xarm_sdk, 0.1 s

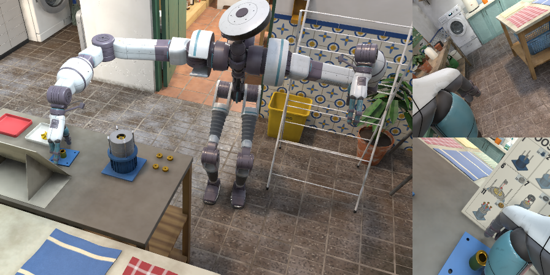R 700 -703 36, 0 0 -100, 100 1 0, 83, tips 22 -14 152, 22 126 154, 8 54 93. L 416 527 258, 0 0 -100, -100 0 0, 119, tips 21 14 152, 30 -130 154, 6 -130 154. Base. Camera 1956 128 1253, -77 -11 -63, -17 98 4
right.set_servo_cartesian([700.2, -703.3, 36.4, 179.9, -0.2, 90.8])
right.set_gripper_position(596)
right.move_thumb(21.7, -13.7, 151.8)
right.move_index(21.7, 126.2, 153.9)
right.move_middle(8.4, 54.1, 92.9)
left.set_servo_cartesian([415.8, 527.2, 258.1, -180.0, 0.0, -90.0])
left.set_gripper_position(850)
left.move_thumb(21.4, 13.5, 151.9)
left.move_index(29.9, -129.6, 153.6)
left.move_middle(5.8, -130.1, 154.5)
base.move(0.0, 0.0, 0.0)

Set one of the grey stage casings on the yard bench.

right.set_servo_cartesian([700.5, -701.9, 61.4, 179.9, -0.2, 90.8])
right.set_gripper_position(598)
right.move_thumb(21.8, -13.7, 151.7)
right.move_index(21.4, 129.1, 152.5)
right.move_middle(8.9, 54.5, 93.3)
left.set_servo_cartesian([415.8, 527.3, 258.3, -180.0, 0.0, -90.0])
base.move(0.2, 0.0, 0.0)
